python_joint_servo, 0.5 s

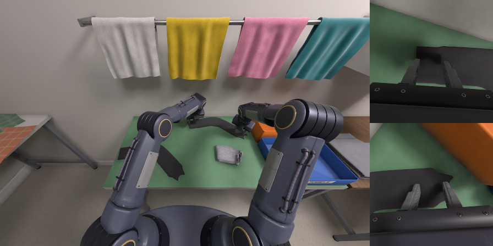R joints -5 36 -19 86 -29 41 50, 576 -355 32, 26 -23 -94, -67 -74 0, 44. L joints -29 69 -1 45 -31 64 50, 660 -55 33, 30 6 -95, 20 -98 0, 44. Torso joints 386. Base. Head 0 45. Camera 55 -1 622, 70 0 -71, 0 -100 0
right.servo_j([-0.080, 0.632, -0.333, 1.504, -0.503, 0.710, 0.867])
right.gripper.move(0.044)
left.servo_j([-0.499, 1.210, -0.021, 0.782, -0.545, 1.115, 0.880])
left.gripper.move(0.044)
torso.move(0.386)
base.move(0.000, 0.000, 0.000)
head.move(0.001, 0.786)

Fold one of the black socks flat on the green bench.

right.servo_j([-0.073, 0.658, -0.337, 1.509, -0.505, 0.678, 0.877])
left.servo_j([-0.494, 1.228, -0.026, 0.791, -0.548, 1.086, 0.888])
